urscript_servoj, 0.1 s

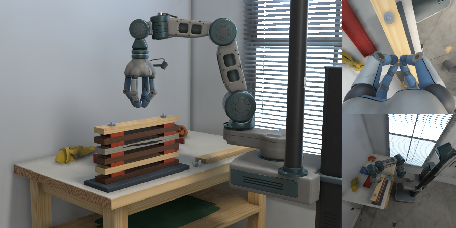R joints -1 -36 6 89 0 84 -72, 509 218 1109, 1 1 -100, -33 95 0, 12, tips 0 -16 157, 15 0 157, 0 15 157, -16 0 157. Torso joints 591. Base. Camera -646 1482 1337, 62 -77 -16, -78 -62 0
servoj([-0.0160, -0.6358, 0.1077, 1.5513, 0.0074, 1.4712, -1.2579])
rq_move(236)
set_thumb([0.000, -0.016, 0.157])
set_index([0.015, 0.000, 0.157])
set_middle([0.000, 0.015, 0.157])
set_ring([-0.016, 0.000, 0.157])
set_torso([0.591])
set_base([0.000, 0.000, 0.0000])

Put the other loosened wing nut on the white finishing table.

servoj([0.0640, -0.6195, 0.0225, 1.6501, 0.0115, 1.4671, -1.2178])
rq_move(255)
set_thumb([0.000, -0.009, 0.154])
set_index([0.004, 0.000, 0.151])
set_middle([-0.001, 0.004, 0.151])
set_ring([-0.006, 0.000, 0.152])
set_base([0.000, 0.000, 0.0004])
